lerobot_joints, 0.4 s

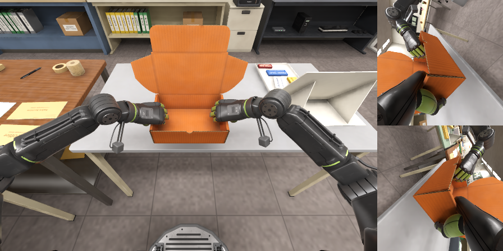R joints 41 42 -40 110 64 -63 -54, 515 -131 904, 56 -2 -83, 2 100 -1, 4, tips 15 41 124, 19 59 124, 4 60 123, -12 61 121, -27 61 108. L joints 53 50 -60 115 60 -52 -38, 501 121 905, 56 5 -82, -8 100 1, 3, tips 15 -37 123, 21 -55 125, 4 -56 124, -12 -58 121, -27 -63 109. Torso joints 399. Base. Head 0 50. Camera 99 -1 1363, 64 0 -77, 0 -100 0
{"right_j1.pos": 40.7, "right_j2.pos": 41.9, "right_j3.pos": -40.3, "right_j4.pos": 110.1, "right_j5.pos": 63.9, "right_j6.pos": -62.6, "right_j7.pos": -54.4, "right_grip.pos": 4, "right_thumb_x.pos": 15.4, "right_thumb_y.pos": 41.3, "right_thumb_z.pos": 123.5, "right_index_x.pos": 19.4, "right_index_y.pos": 59.3, "right_index_z.pos": 124.3, "right_middle_x.pos": 4.0, "right_middle_y.pos": 60.4, "right_middle_z.pos": 123.1, "right_ring_x.pos": -12.4, "right_ring_y.pos": 60.5, "right_ring_z.pos": 120.6, "right_little_x.pos": -27.1, "right_little_y.pos": 60.6, "right_little_z.pos": 108.4, "left_j1.pos": 52.7, "left_j2.pos": 49.6, "left_j3.pos": -59.5, "left_j4.pos": 115.0, "left_j5.pos": 60.3, "left_j6.pos": -52.0, "left_j7.pos": -37.8, "left_grip.pos": 4, "left_thumb_x.pos": 15.1, "left_thumb_y.pos": -37.1, "left_thumb_z.pos": 123.5, "left_index_x.pos": 20.9, "left_index_y.pos": -54.7, "left_index_z.pos": 124.7, "left_middle_x.pos": 4.4, "left_middle_y.pos": -56.4, "left_middle_z.pos": 123.7, "left_ring_x.pos": -12.3, "left_ring_y.pos": -57.7, "left_ring_z.pos": 120.6, "left_little_x.pos": -26.8, "left_little_y.pos": -63.4, "left_little_z.pos": 108.7, "t1.pos": 398.9, "forward.pos": 0.0, "left.pos": 0.0, "turn_left.pos": 0.0, "pan.pos": 0.0, "tilt.pos": 50.1}

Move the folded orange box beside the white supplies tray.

{"right_j1.pos": 40.5, "right_j2.pos": 42.1, "right_j3.pos": -40.0, "right_j4.pos": 110.1, "right_j5.pos": 64.6, "right_j6.pos": -62.2, "right_j7.pos": -54.9, "right_grip.pos": 0, "right_thumb_x.pos": 20.7, "right_thumb_y.pos": 77.5, "right_thumb_z.pos": 102.0, "right_index_x.pos": 20.2, "right_index_y.pos": 41.3, "right_index_z.pos": 116.9, "right_middle_x.pos": 3.9, "right_middle_y.pos": 55.8, "right_middle_z.pos": 121.2, "right_ring_x.pos": -12.1, "right_ring_y.pos": 57.5, "right_ring_z.pos": 119.6, "right_little_x.pos": -27.0, "right_little_y.pos": 60.6, "right_little_z.pos": 108.3, "left_j1.pos": 52.7, "left_j2.pos": 49.5, "left_j3.pos": -59.5, "left_j4.pos": 115.0, "left_j5.pos": 60.1, "left_j6.pos": -52.2, "left_j7.pos": -37.4, "left_grip.pos": 0, "left_thumb_x.pos": 20.5, "left_thumb_y.pos": -73.4, "left_thumb_z.pos": 103.6, "left_index_x.pos": 19.4, "left_index_y.pos": -33.7, "left_index_z.pos": 114.5, "left_middle_x.pos": 4.7, "left_middle_y.pos": -48.0, "left_middle_z.pos": 119.6, "left_ring_x.pos": -12.1, "left_ring_y.pos": -54.8, "left_ring_z.pos": 119.6, "left_little_x.pos": -26.9, "left_little_y.pos": -63.3, "left_little_z.pos": 108.7, "t1.pos": 398.8, "forward.pos": 0.1, "left.pos": 0.0, "turn_left.pos": 0.0, "pan.pos": 0.1, "tilt.pos": 50.0}
